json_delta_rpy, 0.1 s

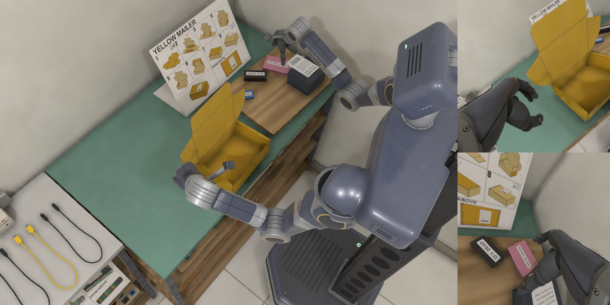R 591 -400 918, 0 0 -100, 75 -66 -1, 96, tips 15 -12 123, 23 103 125, 7 106 125, -10 40 66, -22 39 59. L 473 267 963, 0 -21 -98, -96 26 -6, 36, tips 15 -21 124, 23 -72 125, 6 -72 125, -10 -40 66, -22 -40 59. Base. Camera 58 666 2039, 31 -43 -85, -81 -59 0

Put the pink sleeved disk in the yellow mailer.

{"right": {"position": {"x": 10.8, "y": -8.5, "z": -3.0}, "rotation": {"roll": 0.0, "pitch": 0.0, "yaw": -6.2}}}
